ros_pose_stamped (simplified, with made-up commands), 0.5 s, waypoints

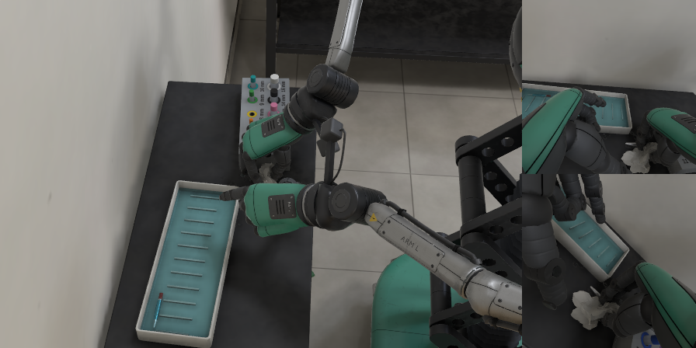R 486 95 23, 1 1 -100, 98 21 1, 4, tips 8 32 124, 25 50 125, 8 52 128, -10 43 56, -22 42 51. L 479 179 93, 20 -67 -71, -96 -29 0, 72, tips 15 12 123, 15 -106 124, 7 -43 74, -10 -40 66, -22 -39 59. Base. Camera 385 898 960, 9 -65 -75, -99 -13 0
right_pose: {position: {x: 0.4858, y: 0.0952, z: 0.0230}, orientation: {x: 0.628, y: 0.778, z: 0.005, w: 0.001}}
right_gripper: {position: 0.0035}
right_thumb: {thumb_x: 0.0077, thumb_y: 0.0321, thumb_z: 0.1242}
right_index: {index_x: 0.0245, index_y: 0.0496, index_z: 0.1250}
right_middle: {middle_x: 0.0077, middle_y: 0.0517, middle_z: 0.1279}
right_ring: {ring_x: -0.0103, ring_y: 0.0431, ring_z: 0.0557}
right_little: {little_x: -0.0219, little_y: 0.0415, little_z: 0.0509}
left_pose: {position: {x: 0.4788, y: 0.1793, z: 0.0932}, orientation: {x: 0.744, y: -0.549, z: 0.305, w: 0.227}}
left_gripper: {position: 0.0717}
left_thumb: {thumb_x: 0.0150, thumb_y: 0.0122, thumb_z: 0.1230}
left_index: {index_x: 0.0153, index_y: -0.1060, index_z: 0.1236}
left_middle: {middle_x: 0.0067, middle_y: -0.0431, middle_z: 0.0737}
left_ring: {ring_x: -0.0098, ring_y: -0.0402, ring_z: 0.0658}
left_little: {little_x: -0.0216, little_y: -0.0393, little_z: 0.0594}
base: {forward: 0.0000, left: 0.0000, turn_left: 0.000}

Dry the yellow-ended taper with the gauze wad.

right_pose: {position: {x: 0.4691, y: 0.0974, z: 0.0234}, orientation: {x: 0.628, y: 0.778, z: 0.004, w: 0.000}}
right_gripper: {position: 0.0000}
right_thumb: {thumb_x: 0.0160, thumb_y: 0.0496, thumb_z: 0.1200}
right_index: {index_x: 0.0216, index_y: 0.0446, index_z: 0.1230}
right_middle: {middle_x: 0.0054, middle_y: 0.0402, middle_z: 0.1213}
right_ring: {ring_x: -0.0107, ring_y: 0.0427, ring_z: 0.0556}
right_little: {little_x: -0.0211, little_y: 0.0414, little_z: 0.0514}
left_pose: {position: {x: 0.4790, y: 0.1793, z: 0.0933}, orientation: {x: 0.744, y: -0.549, z: 0.305, w: 0.227}}
left_gripper: {position: 0.0716}
left_thumb: {thumb_x: 0.0158, thumb_y: 0.0122, thumb_z: 0.1233}
left_index: {index_x: 0.0154, index_y: -0.1059, index_z: 0.1236}
left_middle: {middle_x: 0.0066, middle_y: -0.0431, middle_z: 0.0738}
left_ring: {ring_x: -0.0098, ring_y: -0.0402, ring_z: 0.0659}
left_little: {little_x: -0.0210, little_y: -0.0395, little_z: 0.0586}
base: {forward: 0.0001, left: 0.0000, turn_left: 0.000}
